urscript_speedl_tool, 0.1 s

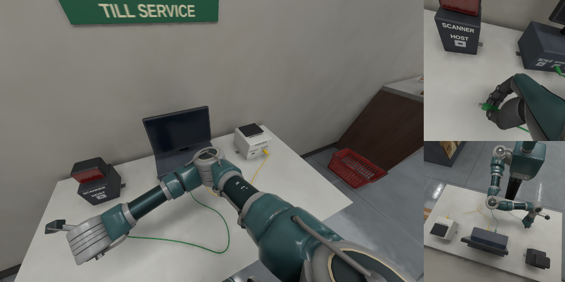R -327 570 152, -27 94 -19, 4 21 98, 5, tips 14 35 124, 24 54 126, 7 56 125, -10 43 56, -22 42 51. Base. Camera 649, 0 67 74, 100 0 0

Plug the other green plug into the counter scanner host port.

speedl(in_tool([0.043, -0.002, 0.000, 0.38, 0.12, 0.56]), a=5)
rq_move(255)
set_thumb([0.000, 0.000, 0.000])
set_index([0.000, 0.000, 0.000])
set_middle([0.000, 0.000, 0.000])
set_ring([0.000, 0.000, 0.000])
set_little([0.000, 0.000, 0.000])
set_base([0.000, 0.000, 0.00])
